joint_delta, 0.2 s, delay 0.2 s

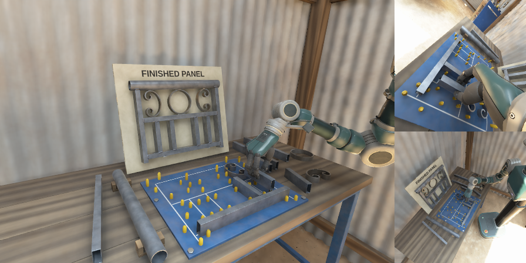R joints -3 24 -6 120 46 -82 -33, 405 -126 64, 0 -1 -100, 59 81 -1, 13, tips 15 34 124, 23 61 125, 7 62 125, -10 42 56, -22 42 51. Torso joints 749. Base. Camera 354 538 400, 37 -88 -30, -92 -39 3

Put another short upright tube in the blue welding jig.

R496500501499500504497487t502515495i499492497m499494497r499501500l500500500
